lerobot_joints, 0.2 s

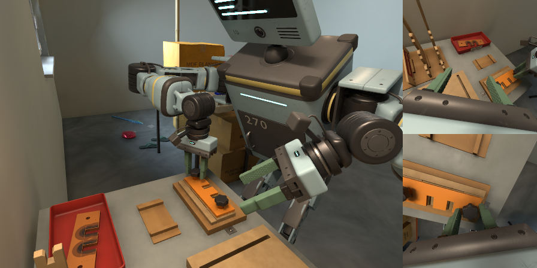R joints 124 25 -96 121 -90 85 79, 388 -56 64, 1 0 -100, 30 -96 1, 42. L joints 106 75 -67 131 -94 46 7, 492 209 194, 52 -61 -60, -76 -64 -1, 80. Torso joints 355. Base. Camera 800 417 453, -62 -68 -38, -75 66 4
{"right_j1.pos": 124.2, "right_j2.pos": 24.5, "right_j3.pos": -96.1, "right_j4.pos": 120.6, "right_j5.pos": -90.2, "right_j6.pos": 84.6, "right_j7.pos": 78.7, "right_grip.pos": 38, "left_j1.pos": 105.5, "left_j2.pos": 75.1, "left_j3.pos": -66.6, "left_j4.pos": 130.6, "left_j5.pos": -93.7, "left_j6.pos": 46.0, "left_j7.pos": 6.9, "left_grip.pos": 73, "t1.pos": 355.2, "forward.pos": 0.0, "left.pos": 0.0, "turn_left.pos": 0.0}

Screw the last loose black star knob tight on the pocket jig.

{"right_j1.pos": 124.4, "right_j2.pos": 24.7, "right_j3.pos": -96.2, "right_j4.pos": 120.8, "right_j5.pos": -90.2, "right_j6.pos": 84.3, "right_j7.pos": 50.4, "right_grip.pos": 38, "left_j1.pos": 105.6, "left_j2.pos": 75.0, "left_j3.pos": -66.6, "left_j4.pos": 130.6, "left_j5.pos": -93.7, "left_j6.pos": 46.0, "left_j7.pos": 6.9, "left_grip.pos": 73, "t1.pos": 355.1, "forward.pos": 0.0, "left.pos": 0.0, "turn_left.pos": 0.0}
